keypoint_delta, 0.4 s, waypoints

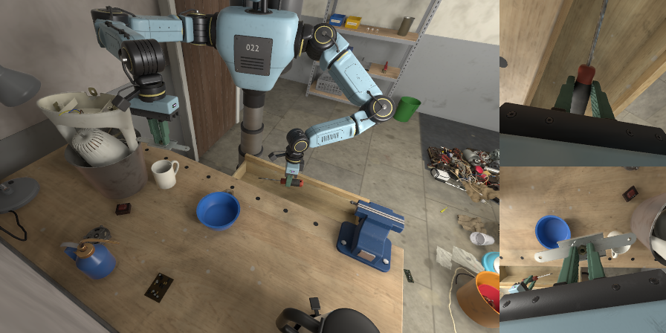R -225 389 495, -1 99 -10, -97 2 26, 15. L 195 697 635, 0 100 -4, 18 4 98, 26. Camera 882, 3 70 72, 100 -5 0

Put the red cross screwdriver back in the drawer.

R568598489524489478557497481 L497618501493499460500499512
